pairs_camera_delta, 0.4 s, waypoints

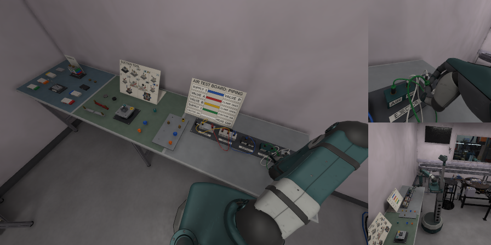R 589 212 857, 13 2 99, 97 -23 -12, 3, tips 18 33 107, 19 56 108, 7 45 63. Base. Head 18 55. Camera 1799, 0 -58 -82

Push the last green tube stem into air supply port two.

position x=-34 y=-51 z=+54 rotation rx=+14.4 ry=-6.4 rz=+6.5 grip=-3 thumb thumb_x=+0 thumb_y=+16 thumb_z=-9 index index_x=+4 index_y=-18 index_z=-14 middle middle_x=+0 middle_y=+0 middle_z=+0 | base forward=+0 left=+0 turn_left=+0.0
